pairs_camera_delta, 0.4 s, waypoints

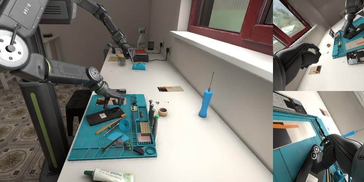R -105 83 739, 5 93 35, 88 -21 43, 31, tips 12 9 91, 13 69 91, 6 37 57, -9 35 50, -18 34 45. L -44 -183 955, 21 97 13, -53 0 85, 0, tips 28 -65 79, 24 -92 102, 5 -33 54, -8 -32 49, -18 -31 46. Base. Camera 1180, 2 -89 -45

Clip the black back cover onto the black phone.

R: position x=+0 y=-2 z=-1 grip=+1 thumb thumb_x=+1 thumb_y=+0 thumb_z=+0 index index_x=-1 index_y=+0 index_z=+0 middle middle_x=+0 middle_y=+0 middle_z=+5 ring ring_x=+0 ring_y=-1 ring_z=+5 little little_x=+0 little_y=+0 little_z=+4 | L: thumb thumb_x=+0 thumb_y=+0 thumb_z=+0 index index_x=+0 index_y=+1 index_z=+1 middle middle_x=+0 middle_y=+0 middle_z=+0 ring ring_x=+0 ring_y=+0 ring_z=+0 little little_x=+0 little_y=+0 little_z=+0 | base forward=+0 left=+0 turn_left=+0.0
